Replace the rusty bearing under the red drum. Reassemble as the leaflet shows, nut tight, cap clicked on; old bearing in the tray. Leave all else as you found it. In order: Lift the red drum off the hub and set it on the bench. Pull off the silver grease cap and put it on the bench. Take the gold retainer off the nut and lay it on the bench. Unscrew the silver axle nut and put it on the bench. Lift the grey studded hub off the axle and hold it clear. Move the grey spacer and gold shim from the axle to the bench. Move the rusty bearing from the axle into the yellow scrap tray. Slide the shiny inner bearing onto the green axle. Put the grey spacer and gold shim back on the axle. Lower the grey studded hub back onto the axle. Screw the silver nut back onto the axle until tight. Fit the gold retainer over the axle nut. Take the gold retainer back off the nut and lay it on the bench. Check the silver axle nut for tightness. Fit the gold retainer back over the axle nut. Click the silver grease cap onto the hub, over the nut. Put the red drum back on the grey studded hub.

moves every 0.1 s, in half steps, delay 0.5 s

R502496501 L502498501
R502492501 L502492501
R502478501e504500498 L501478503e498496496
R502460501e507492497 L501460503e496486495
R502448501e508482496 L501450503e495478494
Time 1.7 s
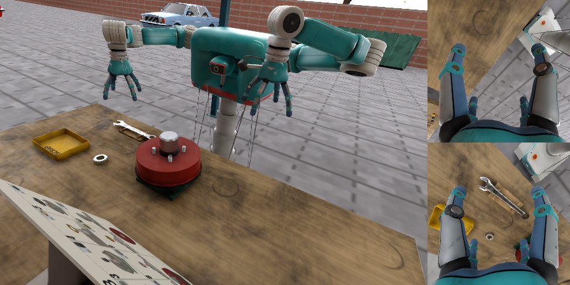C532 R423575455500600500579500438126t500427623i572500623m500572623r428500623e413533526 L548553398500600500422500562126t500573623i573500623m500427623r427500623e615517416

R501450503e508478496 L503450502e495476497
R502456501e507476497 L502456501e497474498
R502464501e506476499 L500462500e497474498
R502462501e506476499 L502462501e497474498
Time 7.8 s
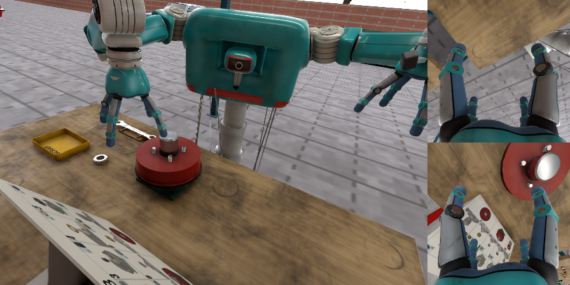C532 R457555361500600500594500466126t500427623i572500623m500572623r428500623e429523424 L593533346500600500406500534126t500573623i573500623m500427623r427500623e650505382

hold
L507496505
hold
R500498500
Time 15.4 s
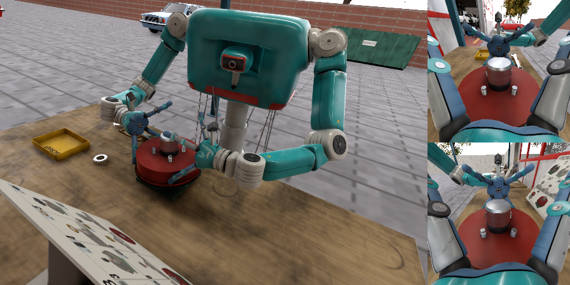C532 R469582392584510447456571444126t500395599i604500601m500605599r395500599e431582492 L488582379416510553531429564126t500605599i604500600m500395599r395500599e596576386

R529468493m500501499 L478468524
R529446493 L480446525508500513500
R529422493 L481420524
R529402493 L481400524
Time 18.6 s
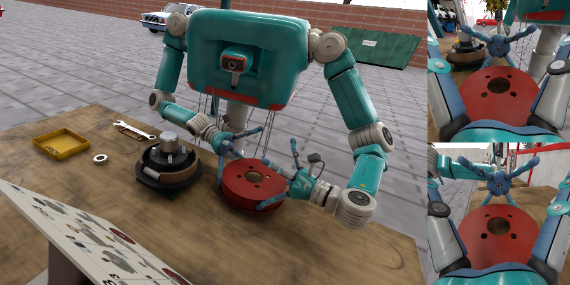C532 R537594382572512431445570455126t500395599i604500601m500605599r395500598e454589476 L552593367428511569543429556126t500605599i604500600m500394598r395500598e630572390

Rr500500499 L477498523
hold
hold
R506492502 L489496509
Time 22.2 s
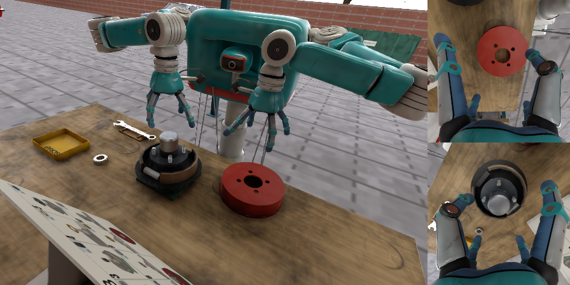C532 R478563386500600500448500414103t500442623i580500619m500558623r441500623e426522434 L540564373500600500478500598112t500563624i596500609m500438623r422500620e609524358

Rt500503500i495500500m500501500r499500500 Lt500483501i489500511m500524501r523500503
Lt500501500i499500501m500499500r502500500
Lt500506499i493500505r497500498
Li496500502
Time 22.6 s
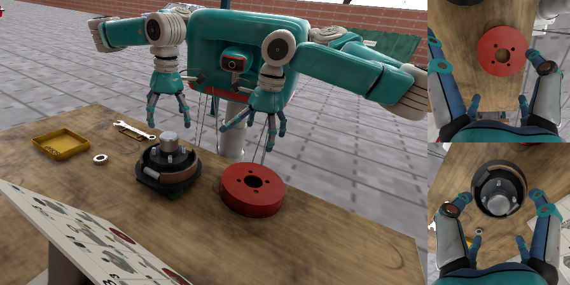C532 R478563386500600500448500414107t500437623i565500623m500558623r442500623e426522434 L540564373500600500478500598112t500563624i602500602m500438623r434500624e609524358

Li497500501
Li501500498m500498499
Li503500496
hold
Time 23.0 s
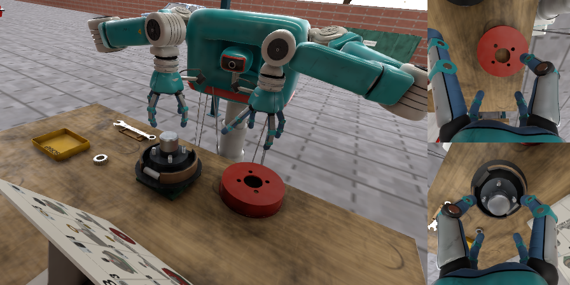C532 R478563386500600500448500414101t500442623i558500624m500556624r443500624e426522434 L540564373500600500478500598103t500559624i596500609m500443625r442500625e609524358

Li507500493m500501500r502500500
Lt500489503i502500499m500520502r521500502
Lt500476502i486500508m500538498r539500498
Lt500469499i474500514m500546492r546500493
Lt500511498i510500491m500482498r482500499
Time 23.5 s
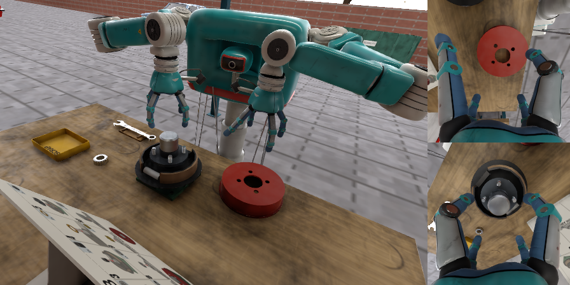C532 R478563386500600500448500414104t500441623i559500623m500558623r442500623e426522434 L540564373500600500478500598112t500563623i590500614m500438623r437500623e609524358

Li510500492
Li503500497
Li492500504m500485498
Li491500505
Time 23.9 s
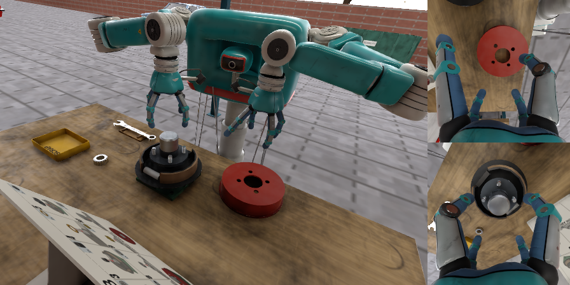C532 R478563386500600500448500414104t500441623i559500623m500558623r442500623e426522434 L540564373500600500478500598057t500541625i580500620m500470622r471500622e609524358

R501500503t500503500i496500500m500496500r504500500 Li487500507r498500499
R503514502t500511500i488500500m500488500r512500500 Li489500505
R503534502i488500500 Li490500504
R503558502t500509500i488500500m500488500r512500500 Li492500501
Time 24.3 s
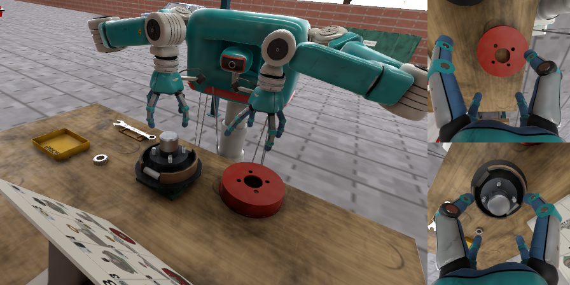C532 R478563386500600500448500414104t500441623i559500623m500558623r442500623e426522434 L540564373500600500478500598110t500562624i584500617m500439623r439500624e609524358

R505572503t500505500i488500500m500488500r512500500 Li494500500
R503564502t500504500i490500500m500494500r510500500 Li495500500
R502544501t500505500i493500500m500493500r507500500 Lt500496501i492500502m500509501r509500501
R502524501t500508500i488500500m500488500r512500500 Lt500485501i477500503m500524501r524500501
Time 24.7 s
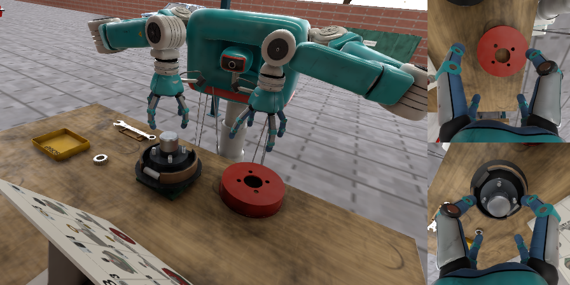C532 R479566386500600500448500414086t500450623i550500623m500549623r450500623e426524435 L540564373500600500478500598112t500563623i571500623m500438623r438500623e609524358

Rt500512500i488500500m500488500r512500500 Lt500501500i499500500m500498500r498500500
Rt500512500i495500500m500494500r505500500 Lt500505499
Rt500507500i498500499m500498499
R501498503t500504498i487500496m500488496r513500496
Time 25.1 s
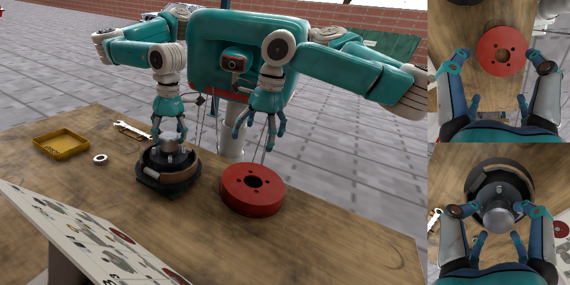C532 R479580386500600500448500414071t500456623i538500623m500540623r462500623e427531436 L540564373500600500478500598110t500562624i563500624m500439623r439500623e609524358

Rt500514494i472500488m500472488r529500488
R501494503t500524488i461500478m500461478r540500477
R501478503500502500500t500525489i461500477m500462478r540500477
R501458503500506500500
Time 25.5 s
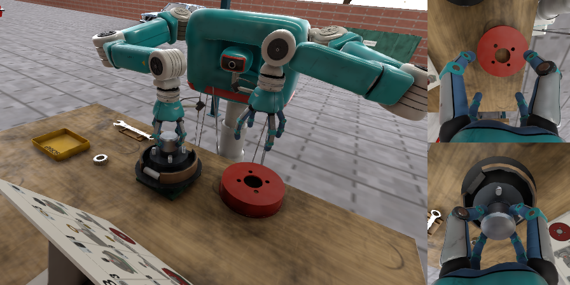C532 R479581386500600500448500414052t500467624i533500624m500533624r467500624e427532436 L540564373500600500478500598109t500562624i560500624m500439624r439500624e609524358

R494432501500512500500i462500478
R481430499500514500500
R450466499500516500500
R419514497500518500500
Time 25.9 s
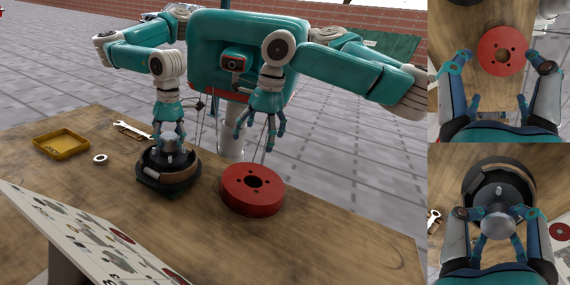C532 R479580386500600501448501415048t500468622i530500623m500529623r469500623e427532436 L540564373500600500478500598112t500562623i562500624m500437623r438500623e609524358

R403542496500518500500
R401546495499516502500
R405548497499516502500
R405548497500516500500
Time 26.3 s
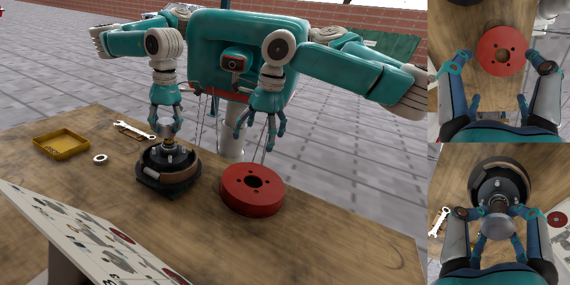C532 R474569386500600500440500420048t500468622i530500622m500529622r469500623e423526437 L541564373500600500478500598112t500562623i562500624m500437623r438500623e609524358

R405550497500516500500e476512535
R410554496499514502500
R431570498499510502500
R457586499500508500500
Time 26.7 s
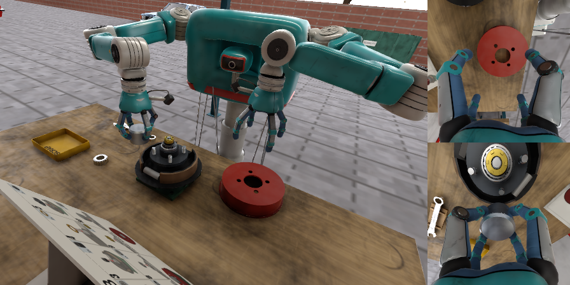C532 R453579385500600500430500428048t500468622i530500622m500529622r469500623e415530446 L540564373500600500478500598112t500562623i562500624m500437623r438500623e609524358

R480590501
R494578501
R501554503
R503530502497500501500t500519492i470500486m500471486r532500485
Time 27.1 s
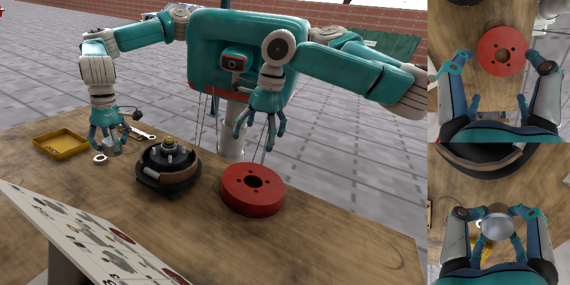C532 R434593384500600500423500436048t500468622i530500622m500529622r469500623e412534452 L540564373500600500478500598112t500562623i562500624m500437623r438500623e609524358

R502514501t500507498i489500497m500489497r512500497
Rt500499500i501500500m500501500r499500500
Rt500498500i502500500m500502500r498500500
Rt500497500i503500500m500503500r497500500
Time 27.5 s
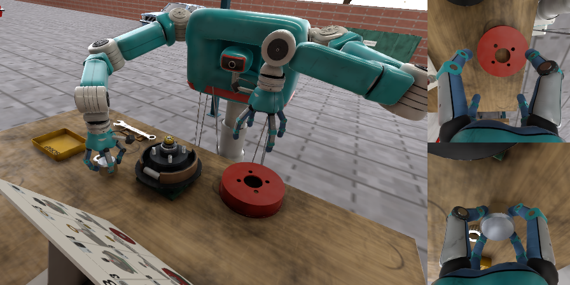C532 R431610383500600501422501438048t500468622i530500622m500529622r469500623e415543453 L540564373500600500478500598112t500562623i562500624m500437623r438500623e609524358

Rt500496500i503500500m500503500r497500500
Rt500494500i507500500m500507500r494500500
Rt500497501i506500500
hold
R499494502
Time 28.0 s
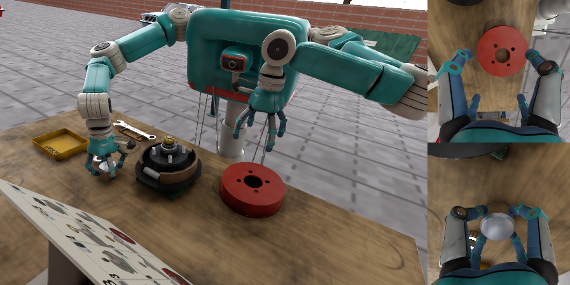C532 R432612383500600500422500438054t500465622i533500623m500532623r466500623e415544453 L540564373500600500478500598112t500562623i562500624m500437623r438500623e609524358

R501480503500502500500
R503458502500506500500
R510428500500510500500e485464497
R522408500500514500500t500505500i496500500m500496500r505500500
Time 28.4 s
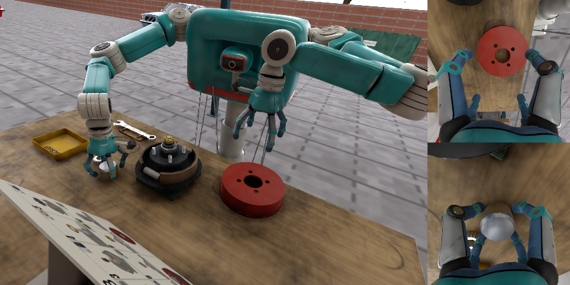C532 R432612383500600500422500438065t500461623i539500623m500539623r460500623e415544453 L540564373500600500478500598112t500562623i562500624m500437623r438500623e609524358

R544406504500518500500t500512500i488500500m500488500r512500500
R564414506500518500500t500512500r512500500
R581430505500516500500t500503499i497500500m500497500r504500499
R593442506500516500500t500507498i491500498m500491498r510500497
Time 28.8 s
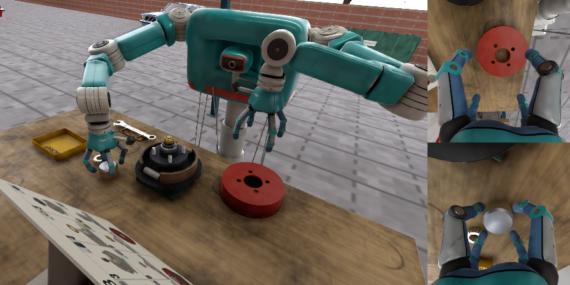C532 R433601383500600500419500442065t500461623i539500623m500539623r460500623e413540453 L540564373500600500478500598112t500562623i562500624m500437623r438500623e609524358

R602452507503516499500t500502500i499500500m500499500r502500500
R602456507501516498500t500506499i493500498m500493498r507500498
R602456507500516500500t500499501i500500501m500500501r500500501e540488457
R598462507500514500500t500503499i495500499m500495499r504500499e542486456
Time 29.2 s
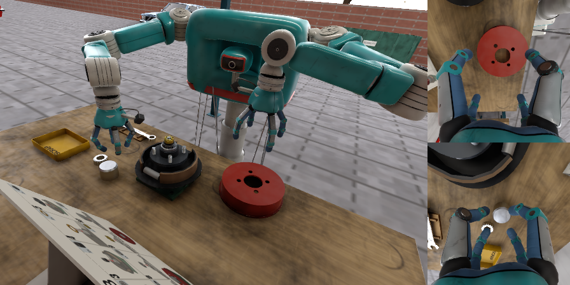C532 R445586384500600499413500451044t500472623i530500623m500529623r470500623e413533450 L540564373500600500478500598112t500562623i562500624m500437623r438500623e609524358

R579488506500510500500t500498500i501500501m500502501r498500501
R554518506500508500500t500498501
R528530505t500498501
R510526502t500503501i497500501m500497501r503500501
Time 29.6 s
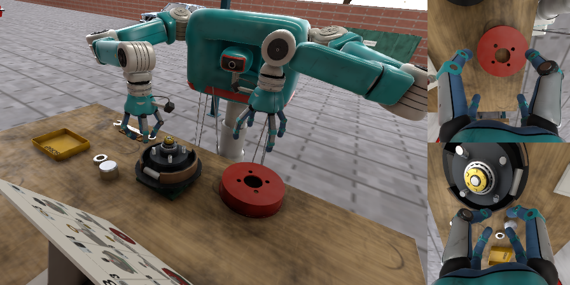C532 R467576385500600500407500462036t500476622i525500622m500525622r476500622e420531441 L540564373500600500478500598112t500562623i562500624m500437623r438500623e609524358

R502514501t500511500i490500500m500489500r510500500
R499506502t500504499i495500499m500495499r505500499
Rt500503500i497500500m500497500r503500500
Rt500502499i498500499m500498499r501500499
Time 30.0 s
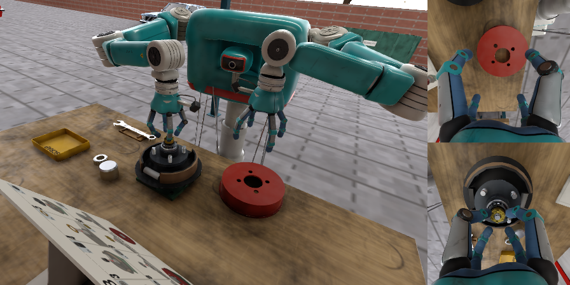C532 R479578386500600500405500468039t500474623i526500623m500526623r474500623e427533436 L540564373500600500478500598112t500562623i562500624m500437623r438500623e609524358

Rt500507498i492500497m500492497r508500497
Rt500511496i486500494m500486494r514500494
R502494501t500512494i484500492m500483492r516500492
R502480501r515500493
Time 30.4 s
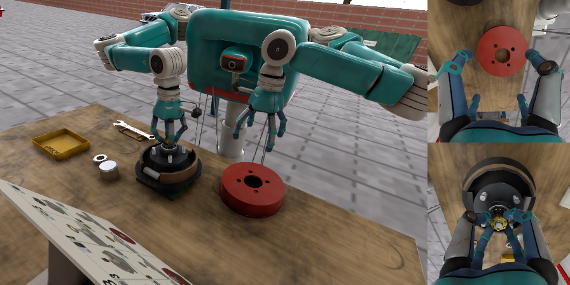C532 R479580386500600500405500468027t500480623i520500623m500520623r480500623e427534436 L540564373500600500478500598112t500562623i562500624m500437623r438500623e609524358

R498466503500498500500i485500493
R478458514500494500500t500510495
R456462525500490500500
R433486536500490500500
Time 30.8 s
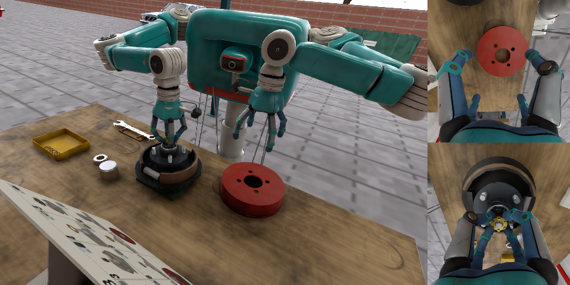C532 R479580386500600500405500468022t500483623i518500622m500518622r482500622e427534436 L540564373500600500478500598112t500562623i562500624m500437623r438500623e609524358

R418512545500490500500
R413526549500490500500
R413528549500490500500
R413526549502490501500
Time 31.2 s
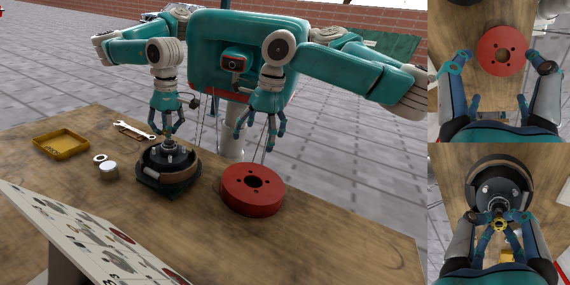C532 R473573390500600500407500463022t500483623i518500622m500518622r482500622e423531439 L540564373500600500478500598112t500562623i562500624m500437623r438500623e609524358

R414526547502492501500
R413526549500492500500
R413526549500490500500e463488581
R413526549500490500500
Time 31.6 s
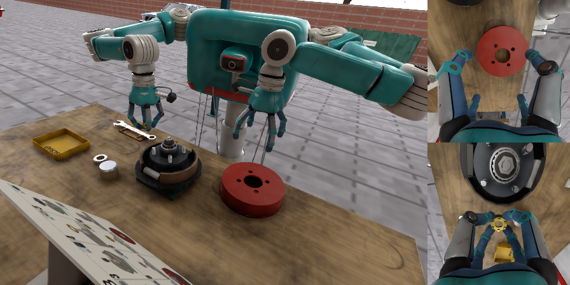C532 R453579400500600499410500456022t500483623i518500622m500518622r482500622e410533454 L540564373500600500478500598112t500562623i562500624m500437623r438500623e609524358

R416530547500492500500 L502498501
R422542543500492500500
R432556538500492500500
R456574525
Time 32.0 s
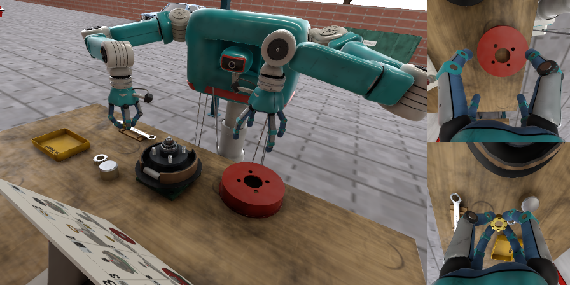C532 R434585410500600500413500450022t500483623i518500622m500518622r482500622e401532472 L540564373500600500478500598112t500562623i562500624m500437623r438500623e609524358

R479588512
R495586504
R501572503
R501548503
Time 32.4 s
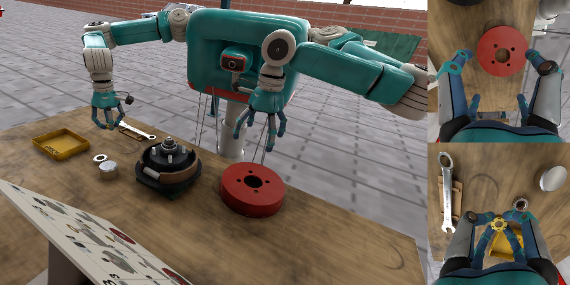C532 R420594418500600500416500446022t500483623i518500622m500518622r482500622e397531486 L540564373500600500478500598112t500562623i562500624m500437623r438500623e609524358

R501528503t500508496i489500495m500488495r511500495
R500512500t500503499i496500499m500496499r504500499
R502504501t500499500i501500500m500501500r499500500
Rt500498500i502500500m500502500r498500500
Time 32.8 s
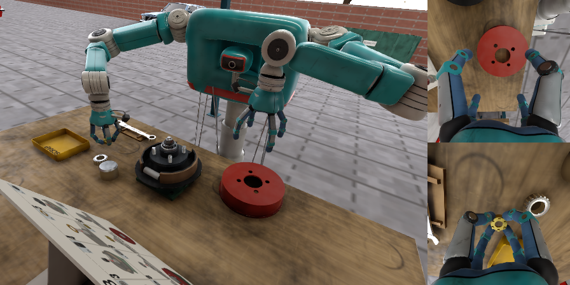C532 R417613419500600500416500445022t500483623i518500622m500518622r482500622e399540487 L540564373500600500478500598112t500562623i562500624m500437623r438500623e609524358

Rt500497500i503500500m500503500r497500500
Rt500495500i504500500m500504500r496500500
Rt500492500i507500500m500507500r493500500
Rt500492501i508500501m500508501r492500501
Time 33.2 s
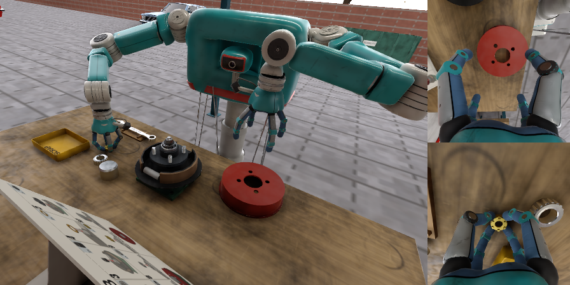C532 R417616419500600500416500445024t500482623i519500623m500519623r481500623e400542487 L541564373500600500478500598112t500562623i562500624m500437623r438500623e609524358

Rt500492501i508500501m500508501r492500501
R502498501i507500501m500506501r493500501
R502482501500504500500i504500501m500504501r496500501
R502460501500510500500t500505499i494500499m500494499r506500499
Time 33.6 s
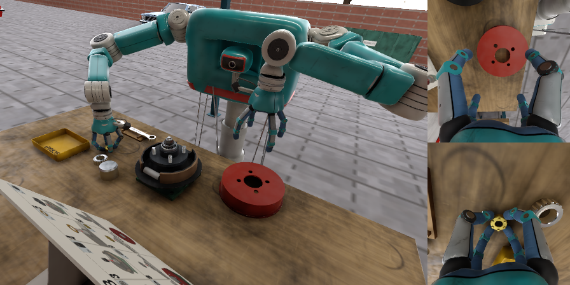C532 R417616419500600500416500445031t500478622i522500622m500522622r478500622e400542487 L540564373500600500478500598112t500562623i562500624m500437623r438500623e609524358

R506426499500520500500t500513496i481500494m500482494r519500494e488464504
R512404496500530500500t500521491i471500486m500471486r529500486e487454498
R529400486500534500500t500501500i499500500m500498500r502500500
R549410475500536500500t500492504i511500505m500510505r490500505
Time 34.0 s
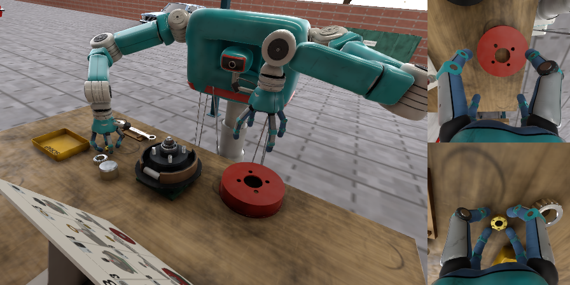C532 R417614419500600500415500447045t500471623i529500623m500529623r470500623e400541487 L540564373500600500478500598112t500562623i562500624m500437623r438500623e609524358

R568428465501536498500i516500508m500515508r485500508
R584446456501536498500
R592458452502534501500m500504501
R593464450502532501500r498500500
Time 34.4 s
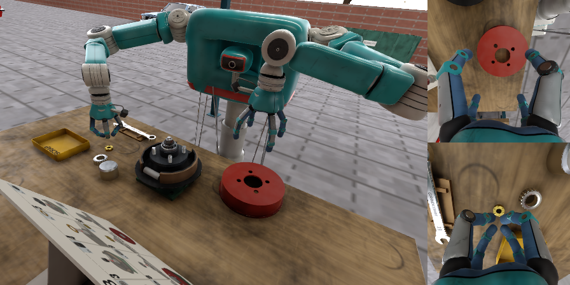C532 R420597418500600499407500464009t500486617i508500615m500509616r491500615e397533486 L540564373500600500478500598112t500562623i562500624m500437623r438500623e609524358

R595468451500530500500
R594470453500530500500
R594468453499532502500e551496416
R595468451499532502500
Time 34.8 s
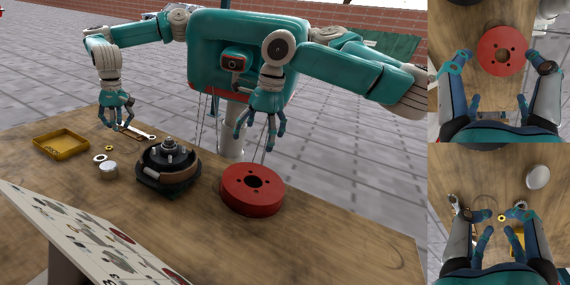C532 R437585409500600500401500489034t500476623i524500623m500523623r477500623e401534472 L540564373500600500478500598112t500562623i562500624m500437623r438500623e609524358

R595468451498532499500
R592472455498530499500
R574496464500524500500
R552522475500516500500
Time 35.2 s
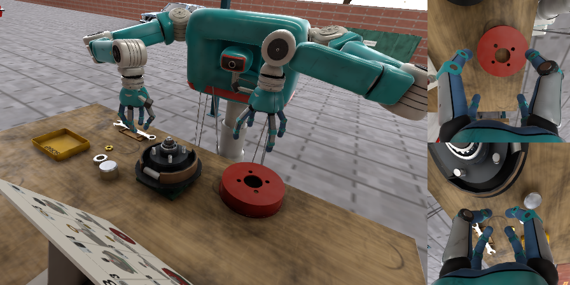C532 R460577397499600500401499515035t500476623i524500623m500524623r476500623e411535453 L540564373500600500478500598112t500562623i562500624m500437623r438500623e609524358

R525532488498508499500
R507528497t500503500i495500500m500496500r504500500
R501516503t500511500i488500500m500489500r512500500
R501506503t500511500m500489500
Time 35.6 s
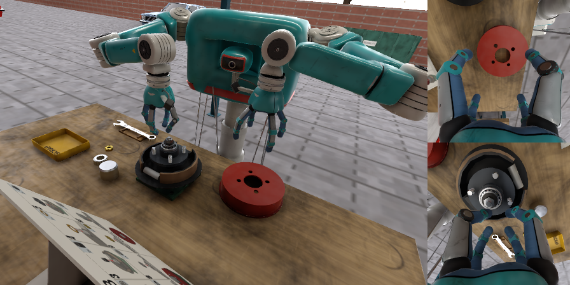C532 R476574388500600500406500533035t500476623i524500623m500524623r476500623e425534438 L541564373500600500478500598112t500562623i562500624m500437623r438500623e609524358

Rt500504499i493500497m500494498r506500498
Rt500510494i481500489m500483490r517500490
Rt500516490i473500483m500475484r525500484
Ri472500483r526500484
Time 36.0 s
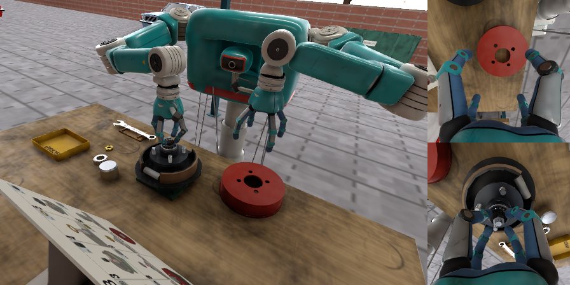C532 R479580386500600500407500537023t500482623i518500624m500519623r482500623e428538437 L540564373500600500478500598112t500562623i562500624m500437623r438500623e609524358

Rt500520486i466500474m500471478r530500478
Rt500522484i463500470m500468475r532500474
R499496502r532500475
hold
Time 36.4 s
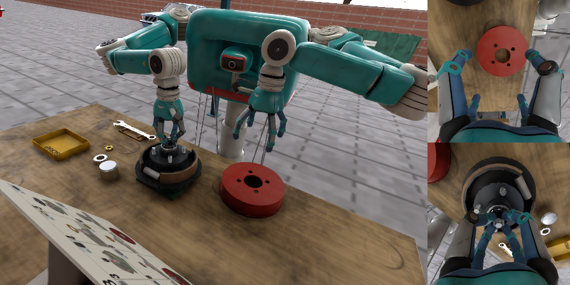C532 R479581386500600500407500537014t500486622i517500623m500514621r486500622e428538437 L540564373500600500478500598112t500562623i562500624m500437623r438500623e609524358

R499496502502500501500t500522485
hold
hold
R499496502501498498500
